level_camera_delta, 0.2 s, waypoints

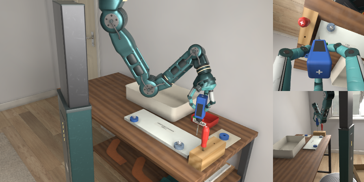R 302 514 1000, 0 100 1, -50 -1 87, 40, tips 0 -27 152, 28 16 151, -22 13 151. Base. Camera 1548, 0 41 91, 100 -1 0

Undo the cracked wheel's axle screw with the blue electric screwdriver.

R550490483499523499485t500530485i464479479m532481478
